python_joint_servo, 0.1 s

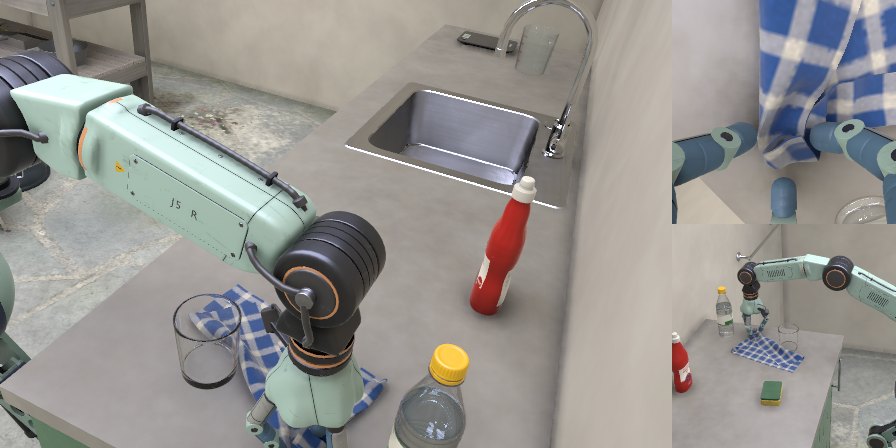R joints 2 47 45 0 77 -30, 644 -20 939, 0 0 -100, 88 47 0, 40, tips 0 -28 147, 24 14 147, -24 14 147. Torso joints 218. Camera 759 -344 1469, -28 78 -56, 91 40 11
arm.servo_j([0.030, 0.829, 0.790, 0.005, 1.352, -0.519])
arm.gripper.move(0.040)
arm.move_thumb(0.000, -0.028, 0.147)
arm.move_index(0.024, 0.014, 0.147)
arm.move_middle(-0.024, 0.014, 0.147)
torso.move(0.218)

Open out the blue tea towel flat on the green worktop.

arm.servo_j([0.030, 0.828, 0.789, 0.005, 1.354, -0.519])
arm.gripper.move(0.041)
arm.move_index(0.024, 0.014, 0.146)
arm.move_middle(-0.024, 0.014, 0.146)
